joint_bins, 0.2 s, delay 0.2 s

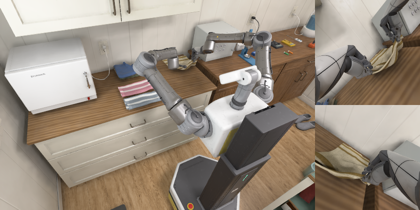R joints 111 62 -110 88 -106 45 -115, 752 -231 551, 19 -2 -98, 98 -7 19, 0, tips 16 38 135, 26 54 136, 6 55 136, -11 51 131. L joints 110 43 -101 91 -133 32 -99, 738 -39 552, 39 -22 -89, -78 43 -45, 0, tips 17 -44 135, 26 -58 137, 7 -57 137, -11 -52 132. Torso joints 539. Base. Camera -358 633 1375, 63 -31 -71, -42 -91 3

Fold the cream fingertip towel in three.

135 133 131 137 123 132 134 0 128 128 128 128 128 128 128 128 128 128 128 128 136 134 126 132 140 128 122 0 128 128 128 128 128 128 128 128 128 128 128 128 128 128 128 128
